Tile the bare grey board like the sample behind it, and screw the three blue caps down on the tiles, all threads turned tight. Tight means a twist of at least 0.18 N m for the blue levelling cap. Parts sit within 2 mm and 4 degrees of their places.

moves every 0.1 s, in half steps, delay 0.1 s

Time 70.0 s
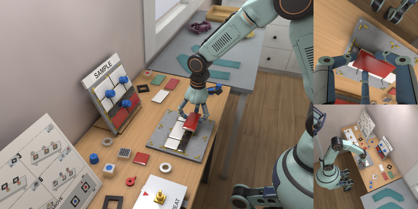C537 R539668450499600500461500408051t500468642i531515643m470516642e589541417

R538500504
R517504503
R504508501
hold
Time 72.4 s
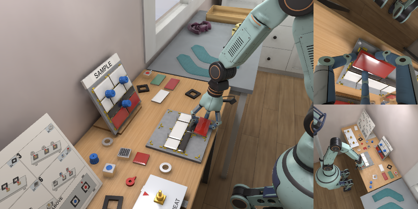C537 R549676451485599502461496408052t500468642i531515643m469516643e592540418

R500492500t500495505i503502503
R500494500t500495503i503502502m497502502
Rt500494500i503503500m496503500
Rt500494500i504504500m496504500
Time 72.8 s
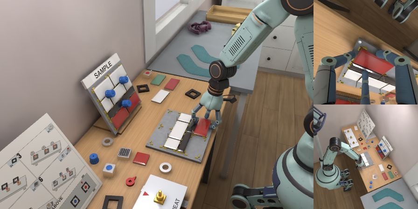C537 R549675451485599502462496408061t500463647i534518647m466518646e593539417

Rt500495499i504504500m496504500
Rt500496499
hold
R500494500i501501500m499501500
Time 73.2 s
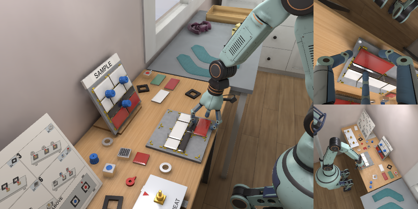C537 R549675451485599502462496408072t500456647i538522647m462522646e593539417

R500484500
R500472500
R500466500t500502500i499500500m501500500
R497472503500506500500t500506499i494497499m506497499
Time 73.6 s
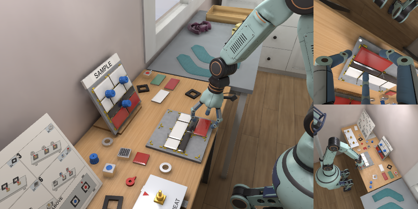C537 R549671451485599502462496408075t500455646i539522647m461522646e595538415

R493482507500514500500t500502500i499500500m501500500
R483492514499530499500t500500499i499500499m500499499
R474498525500548497500
R465500533499566496500
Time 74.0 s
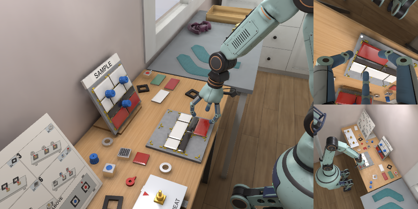C537 R547667453486599504451496413069t500458646i537521646m463521646e597537414

R460500539499576496500
R457500542499580496500
R455500540497582497500
R457500539499582499500
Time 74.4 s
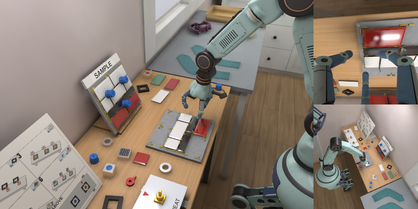C537 R539667461492599509413497451070t500457645i537522646m462521645e590540418

R457500542499582499500
R457500542497582500500
R457500542497584500500
R457500542497582500500
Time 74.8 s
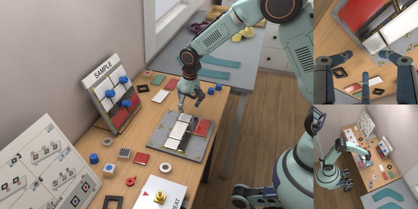C537 R529667470499600509401498511070t500457645i537522646m462521645e582547424

R457500542496580501500
R457500542497582503500
R457500542497584503500
R457500542497582503500
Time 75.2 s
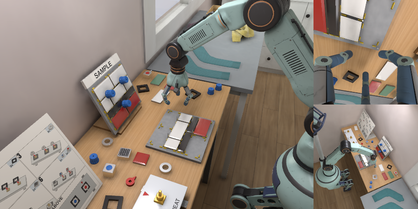C537 R520667479503600505426499567070t500457645i537522646m462521645e575555431

R456500543497582503500
R457500542500580503500
R458500540500580503500
R458500540499580504500
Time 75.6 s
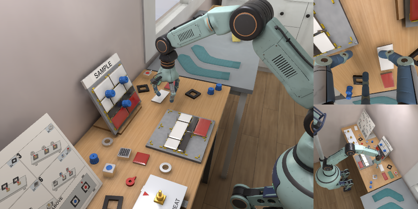C537 R511667488504600501479499598070t500457645i537522646m462521645e569565438

R461500540499576504500
R468502533500564503500
R475506523503548503500
R485516513501528501500
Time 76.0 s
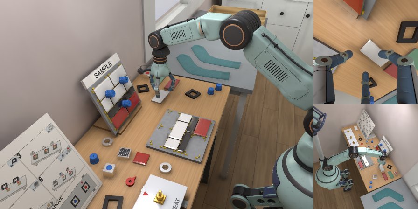C537 R503667497501600499534501594071t500457645i537522646m462521645e565575444

R493522507501514501500
R497522503
R500514500
R500508500
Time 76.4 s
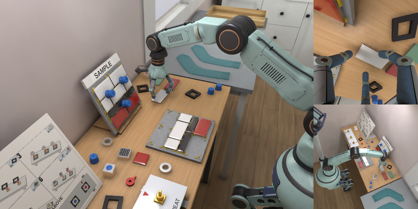C537 R500671499500600500547500588071t500457645i537522646m462521645e563579445

R500504500
hold
hold
hold
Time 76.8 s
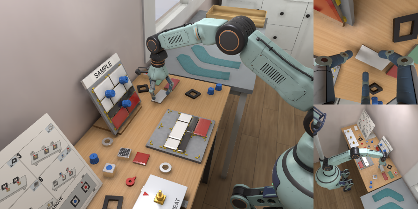C537 R500672499500600500547500588071t500457645i537522646m462521645e563579445

R497516500
R496530499
R497536500
R500532500500502500500
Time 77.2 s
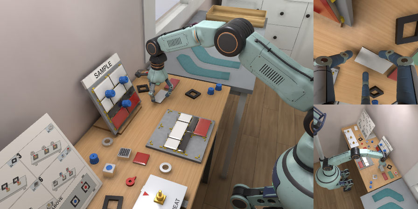C537 R500676499500600500547500588071t500457645i537522646m462521645e562581446

R500524500
R500512500t500503498i498499498m502499498
R500506500t500505499i496497499m505498499
R500508500t500508499i491494499m510495498
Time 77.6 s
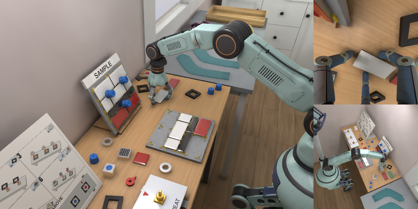C537 R500680499500600500548500588068t500458644i536522644m463520644e561583446

R500508500t500510498i487492497m513493497
R500510497t500505498i491494498m508496498
Rt500504498i491495497m508496497
Rt500503498i491495497m509496497
Rt500503499
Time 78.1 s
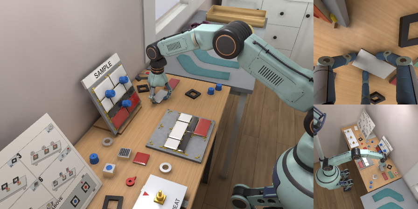C537 R500680499500600501548499588054t500466642i531517643m470516643e561583446

Ri491496498
Rm508497498
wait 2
R501504499
R501500499
R501490499
R500480497
R500468497
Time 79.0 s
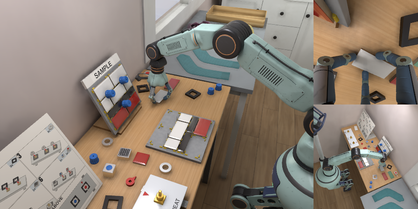C537 R500679499500600500548500588053t500467642i531517643m470516643e561583446

R501464493
R507462479500498500500i490497498
R511464463500496500500
R516472440500496500500
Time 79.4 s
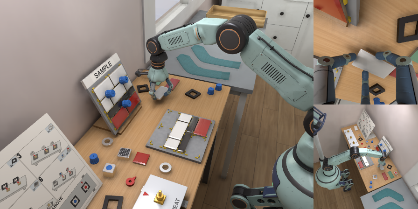C537 R501672495500600500547500588053t500466642i531517643m470516643e563578444

R520480422499496499500
R524486409499496499500
R525492405500494500500
R526496400500494500500
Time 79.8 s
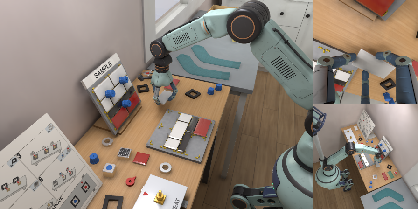C537 R505668478500600500544500590053t500466642i531517643m470516643e567565435

R525500405499494499500
R522500416
R519500432499496499500
R513500452
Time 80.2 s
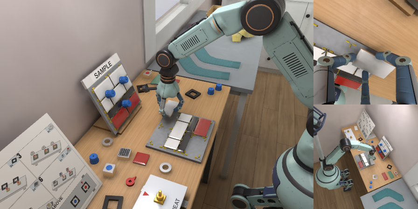C537 R510668458500600500540500592053t500466642i531517643m469516643e572554424

R507502470m509498498
R503504486
R501506496
R500506500i490497497
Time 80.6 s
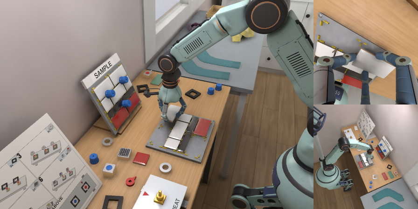C537 R511668452500600500539500592053t500466642i531517643m469516643e573552421

hold
hold
hold
R499506501498498493500
R494514503498496484500
